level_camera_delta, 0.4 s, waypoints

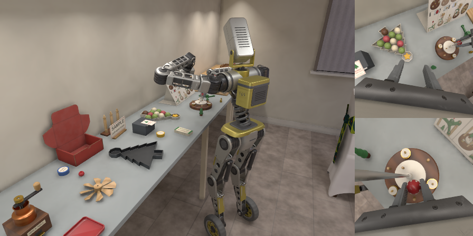R 219 680 1998, -32 93 -21, -54 0 84, 32. L 36 462 1669, -20 87 46, 91 0 40, 50. Base. Camera 774, 0 41 91, 100 1 0

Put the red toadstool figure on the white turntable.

R498514504500500500490 L501500501500501500500 B500500500
